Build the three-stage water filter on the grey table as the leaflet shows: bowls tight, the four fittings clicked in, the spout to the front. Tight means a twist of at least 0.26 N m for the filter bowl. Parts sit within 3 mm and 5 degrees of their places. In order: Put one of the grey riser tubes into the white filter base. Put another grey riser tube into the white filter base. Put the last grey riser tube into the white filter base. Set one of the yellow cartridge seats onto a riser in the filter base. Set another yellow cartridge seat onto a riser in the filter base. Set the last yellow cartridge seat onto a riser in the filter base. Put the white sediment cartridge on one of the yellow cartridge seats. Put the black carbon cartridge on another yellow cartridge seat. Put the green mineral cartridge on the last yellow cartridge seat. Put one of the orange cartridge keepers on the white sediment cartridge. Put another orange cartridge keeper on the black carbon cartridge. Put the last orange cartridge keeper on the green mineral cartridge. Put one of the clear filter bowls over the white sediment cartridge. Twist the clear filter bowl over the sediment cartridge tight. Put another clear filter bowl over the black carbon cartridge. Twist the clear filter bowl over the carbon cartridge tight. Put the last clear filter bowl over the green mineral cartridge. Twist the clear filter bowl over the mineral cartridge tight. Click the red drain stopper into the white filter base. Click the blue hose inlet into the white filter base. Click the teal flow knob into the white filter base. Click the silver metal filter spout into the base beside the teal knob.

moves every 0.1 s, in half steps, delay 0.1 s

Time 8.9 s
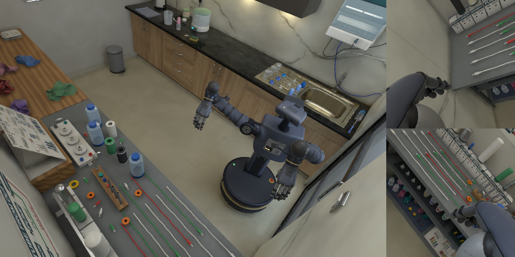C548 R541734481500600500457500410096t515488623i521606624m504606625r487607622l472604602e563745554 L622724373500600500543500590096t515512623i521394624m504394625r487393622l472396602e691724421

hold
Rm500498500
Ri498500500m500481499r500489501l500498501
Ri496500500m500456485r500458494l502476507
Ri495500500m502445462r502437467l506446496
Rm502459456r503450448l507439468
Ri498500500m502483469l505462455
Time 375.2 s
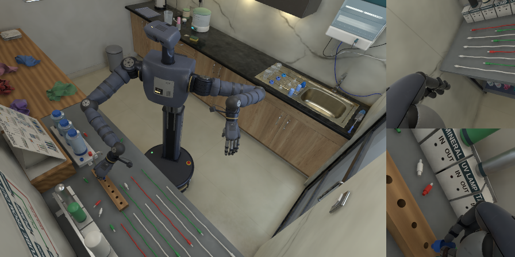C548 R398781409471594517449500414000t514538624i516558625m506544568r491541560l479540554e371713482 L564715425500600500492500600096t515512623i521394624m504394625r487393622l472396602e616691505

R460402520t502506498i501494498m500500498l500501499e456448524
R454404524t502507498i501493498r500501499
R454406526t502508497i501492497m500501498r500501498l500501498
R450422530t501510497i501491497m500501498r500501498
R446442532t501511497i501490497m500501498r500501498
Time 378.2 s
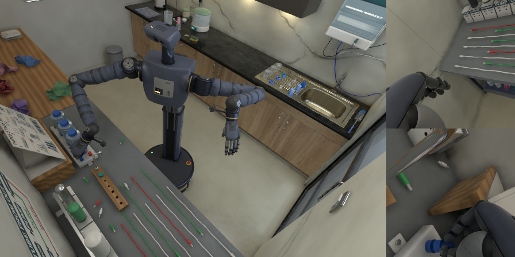C548 R355789443471594517449500414000t515538624i516558625m506544566r490542558l479541553e348707520 L564715425500600500492500600096t515512623i521394624m504394625r487393622l472396602e616691505

R498512500
Rt502506498i500495498r500500501l500500501
R498500500t502508498i500493498r499500500
Rm500501499l500501499
Rm500501498r500501498
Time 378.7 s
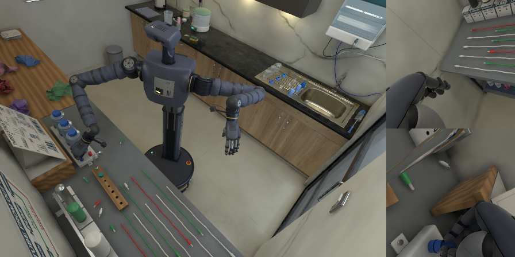C548 R355789442471594517449500414000t515538624i516557625m506544566r490542559l478541554e348708520 L564715425500600500492500600096t515512623i521394624m504394625r487393622l472396602e616691505

Ri501494498
hold
hold
R498504500t502510497i501493498m500500499r500500499l500500499
R498508500t502511496i501491497
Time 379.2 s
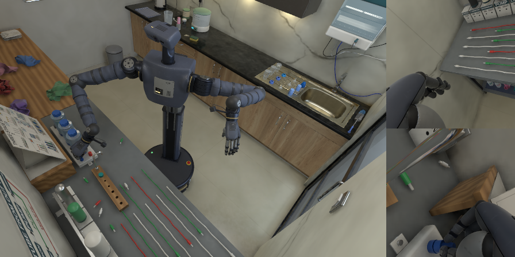C548 R355789442471594517449500414000t515538625i516557625m506545564r490543557l478541552e348708520 L564715425500600500492500600096t515512623i521394624m504394625r487393622l472396602e617691505

R498512502t502512496m500500499
R498516502i502491497m500500499
R498520500
R496522502r500501499
R496526502
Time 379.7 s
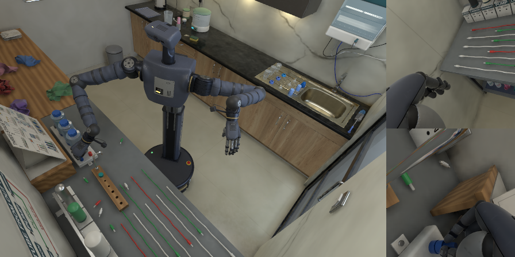C548 R356790442470594517449499414000t515538624i516557625m507545563r490543557l478541551e348708520 L565715425500600500492500600096t515512623i521394624m504394625r487393622l472396602e616691505

R496528504t501511496i501490496
R496502500
hold
R494504498500500500500
hold
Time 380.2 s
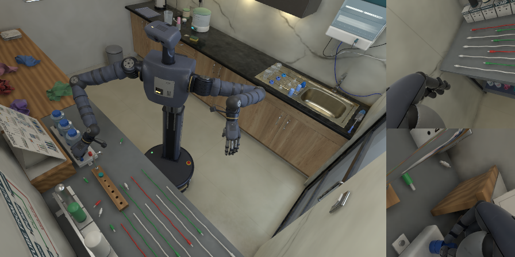C548 R356790442471594517449500414000t515536624i516555624m507545563r490543556l478541551e348708520 L564715425500600500492500600096t515512623i521394624m504394625r487393622l472396602e616691505

Ri501493498
hold
R496498502
R496490502
R496488502t500512496i501491497
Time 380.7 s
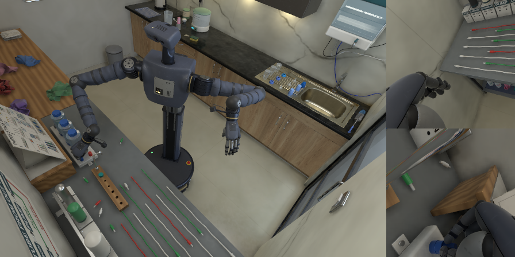C548 R356790442470594517449500414000t515538624i516556625m507545563r490543556l478541551e348708520 L564715425500600500492500600096t515512623i521394624m504394625r487393622l472396602e616691505

hold
R496490500
hold
R496492500i502489496
Rt499505498i501495498
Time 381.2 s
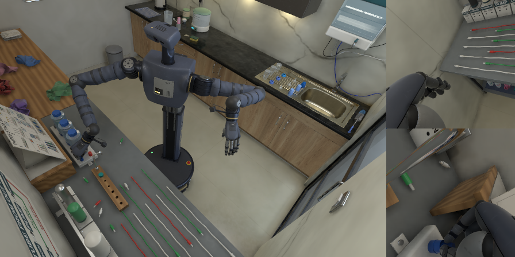C548 R356789443471594517450500414000t516538624i516557625m507545563r490543556l478541551e348708520 L564715425500600500492500600096t515512623i521394624m504394625r487393622l472396602e617691505

R496492500t499500500i500501500
R496490500t500499500i500502500
R498490500t499498500i499503500
R498482500t499497500i499504500
R498468500t499492500i499508500m500500502r500499502l500500501
R502452498500496500500t499483500i499515500m500500504r500500504l500499504
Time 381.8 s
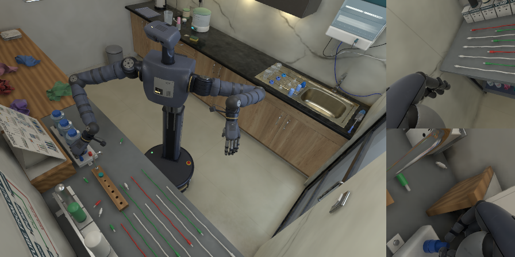C548 R355784443470594517449499414005t516533624i515562625m507545563r490543556l478541551e347706522 L564715425500600500492500600096t515512623i521394624m504394625r487393622l472396602e616691505

R506442496500490498500m500499504r500499504l500499503
R510444494500482496500i500508500m500499507r500497504l501498505
R516458490498472496500m500499507r500497504l500500503
R518470486498466496500r500499505l500500503
R518476486498464494500m500500503l500500502
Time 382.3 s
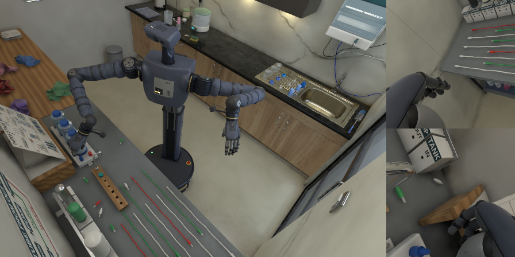C548 R358772440470595510468500405026t515518624i515575625m507543573r490540563l478540557e345700527 L564715425500600500492500600096t515512623i521394624m504394625r487393622l472396602e616691505

R518476486498464494500r500500502
R518476486500464494500r500500501
R518476488500464492500l501500501e496478512
R516476488500464492500
R518476486500464494500l501499501
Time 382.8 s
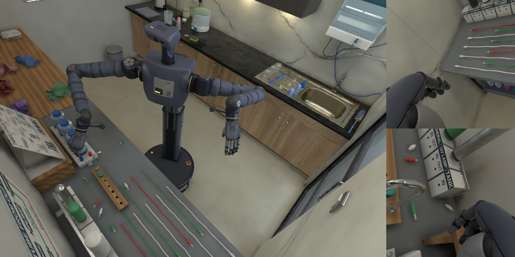C548 R364764435475597499506501400026t515518624i515575625m507544574r490540566l479540559e344696531 L564715425500600500492500600096t515512623i521394624m504394625r487393622l472396602e616691505

R518476486500464494500
R518476486500464494500
R518476486500464494500
R518476486502464494500
R518476486502464494500
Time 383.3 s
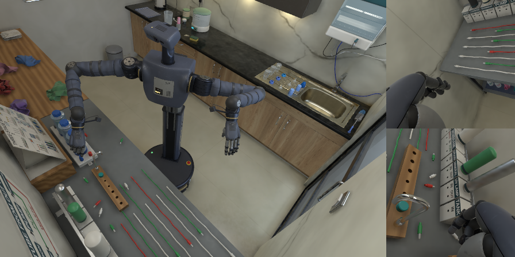C548 R369759432481598493536500407026t515518624i515575625m507544574r490540566l479539560e344693531 L564715425500600500492500600096t515512623i521394624m504394625r487393622l472396602e617691505

R520476486502464494500
R518478486504464494500
R518482486504464494500
R518488486504464494500
R520492486504464496500
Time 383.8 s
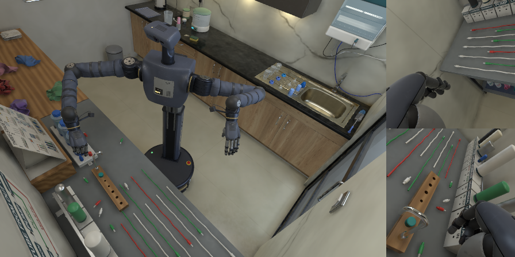C548 R375753428489599491566500424026t515518624i515575625m507544574r490540566l479539560e344693525 L564715425500600500492500600096t515512623i521394624m504394625r487393622l472396602e616691505

R520498486504464496500
R520500486504464496500
R520504488504462496500e512508454
R520508486506462496500e514506454
R520516486506464498500
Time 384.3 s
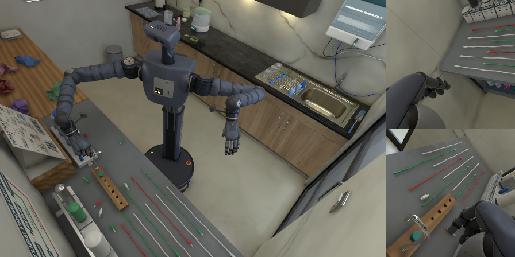C548 R380754424496600492588500452026t515518624i515575625m507544574r490540566l479539560e347695513 L564715425500600500492500600096t515512623i521394624m504394625r487393622l472396602e616691505

R520522486506464498500
R520524486506464498500
R520532486504466498500
R520542486504466500500
R520552488506464500500
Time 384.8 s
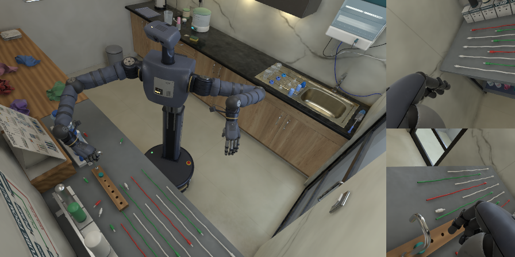C548 R386762420500600496599500484026t515518624i515575625m507544574r490540566l479539560e354701499 L564715425500600500492500600096t515512623i521394624m504394625r487393622l472396602e616691505

R520558486506464500500
R518570488506470500500e546528446
R512582492504480500500e544534458
R506582498502490502500e534534476
R502568500
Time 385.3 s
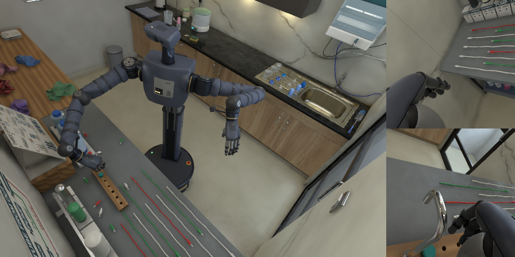C548 R390784418500600501600500508026t515518624i515575625m507544574r490540566l479539560e366710486 L564715425500600500492500600096t515512623i521394624m504394625r487393622l472396602e616691505

R500544500
R500520502498500500500
hold
R498498500
hold
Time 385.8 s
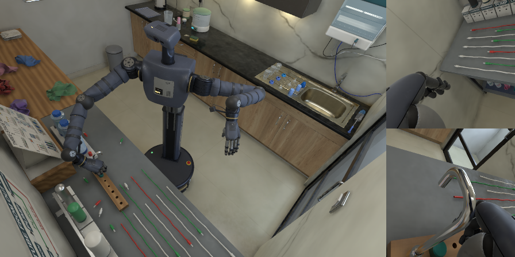C548 R390788418500600500600500508026t515518624i515575625m507544574r490540566l479539560e368713485 L564715425500600500492500600096t515512623i521394624m504394625r487393622l472396602e616691505

hold
hold
R502510500
R502522500
R502528500
R502526498
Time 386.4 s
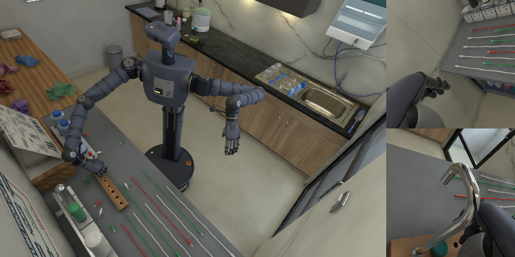C548 R390791418500600500600500508026t515518624i515575625m507544574r490540566l479539560e370715484 L564715425500600500492500600096t515512623i521394624m504394625r487393622l472396602e616691505

R502524498
R500522500
R500514502
hold
hold
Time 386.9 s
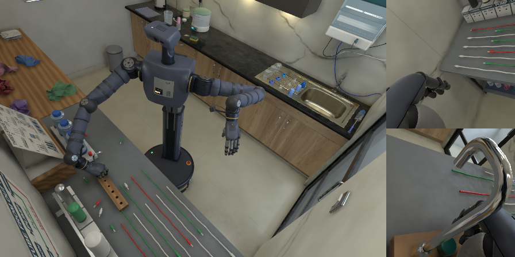C548 R391796418500600500600500508026t515518624i515575625m507544574r490540566l479539560e372718483 L564715425500600500492500600096t515512623i521394624m504394625r487393622l472396602e616691505

hold
hold
hold
R498498500
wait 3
Rt500505500i500496500
hold
Rt500505500i500495500
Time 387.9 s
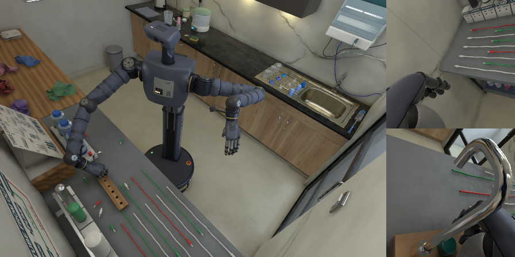C548 R390796418500600500600500508023t515520624i515573625m507544574r490540566l479539560e372718483 L564715425500600500492500600096t515512623i521394624m504394625r487393622l472396602e616691505

Rt500504500i500496500
Rt500504500i500496500
Rt500504500i500495500
Rt500504500i500495500
Rt500504500i500495500
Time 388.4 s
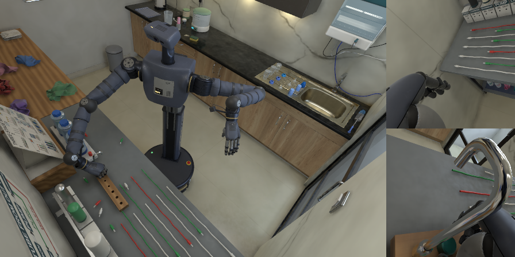C548 R390796418500600500600500508013t515527625i515566626m507544574r490540566l479539560e372718483 L564715425500600500492500600096t515512623i521394624m504394625r487393622l472396602e617691505

Rt500503499i500496499
Rt500510497i501490497m500500498r500500498l500501498
Rt501517495i502484495m500500497r500500497l500500497
Rt502518494i503483494m500500497
R500490500t502519494i503482494m500500497r500500497l501500497
R500470500t502518495m500500497r500500497
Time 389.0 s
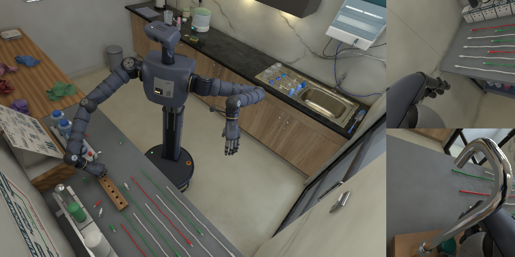C548 R390795418500600500600500508011t515529624i515565625m507544571r490540563l479539557e372717483 L564715425500600500492500600096t515512623i521394624m504394625r487393622l472396602e617691505

R500442502m500500497l501501498
R500418504500502500500m500500497r500500497l500500498e462454518
R498402504e460444522
R498396508500502500500m500500497r500501497l500500498
R498394512502504500500
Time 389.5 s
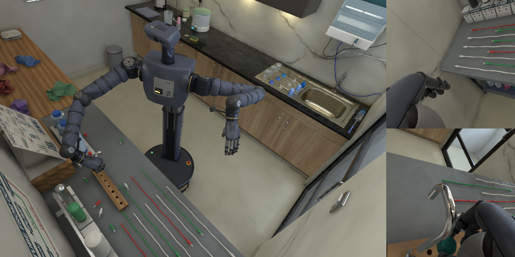C548 R390773419499600500600501507011t515528624i515565625m507544566r491540559l479539553e362706489 L564715425500600500492500600096t515512623i521394624m504394625r487393622l472396602e616691505

R498394512502506498500m500500497l500501498
R496404522500508498500m500501498r499501499e468456534
R494420536500512500500e464460546
R490444556500520500500e458472568
R488470578500528498500r500501499l500501499e452482600
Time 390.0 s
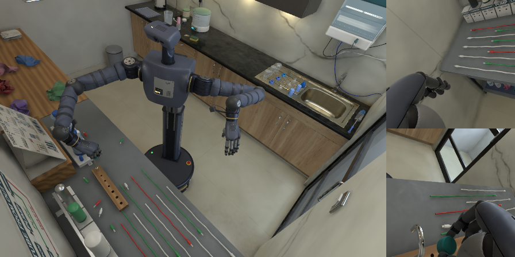C548 R389749427499600500600501496011t515528624i515565625m507545563r490541557l479540551e352695502 L564715425500600500492500600096t515512623i521394624m504394625r487393622l472396602e616691505

R488500590502532498500e458492610
R490528586502530498500e470498604
R492554578500526500500
R494574570500524500500
R496582564500524498500
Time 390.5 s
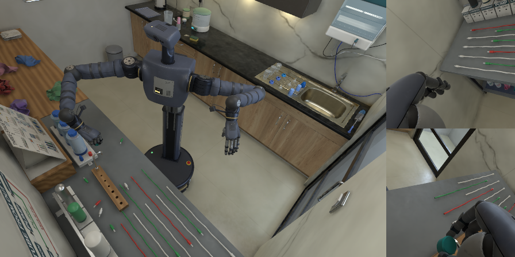C548 R386759450500600500595500469011t515528624i515565625m507545563r490542556l478541551e344695529 L564715425500600500492500600096t515512623i521394624m504394625r487393622l472396602e617691505

R498586562500524498500
R498588560500522500500
R498588554500518500500
R498578542500514500500
R500564526500510500500
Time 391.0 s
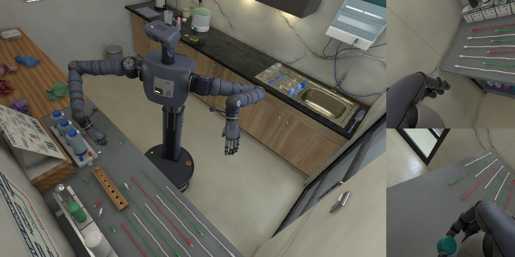C548 R386780464500600500588500452011t515528624i515565625m507545563r490542556l478541551e344697540 L564715425500600500492500600096t515512623i521394624m504394625r487393622l472396602e616691505

R500544510
R500520504
hold
R500498500
hold
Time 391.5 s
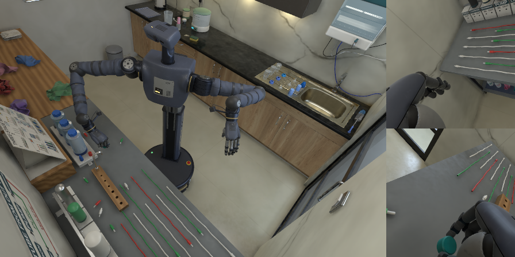C548 R385788467500600500586500449011t515528624i515565625m507545563r490542556l478541551e344699540 L564715425500600500492500600096t515512623i521394624m504394625r487393622l472396602e616691505

B500500496
B500500484
B500500467
R498500502 L496500500 B500500451
L494498500 B500500441
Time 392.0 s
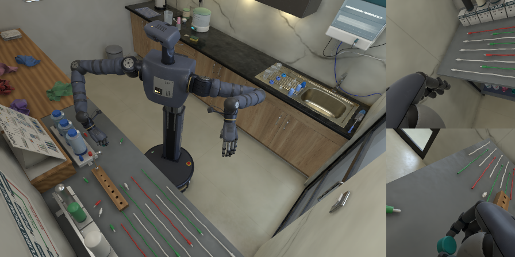C548 R381788473500600500583500444011t515528624i515565625m507545563r490542556l478541551e345699553 L556715420500600500499500600096t515512623i521394624m504394625r487393622l472396602e613691493

R498500504 B500500435
B500500435
B500500440
B500500451
B500500464
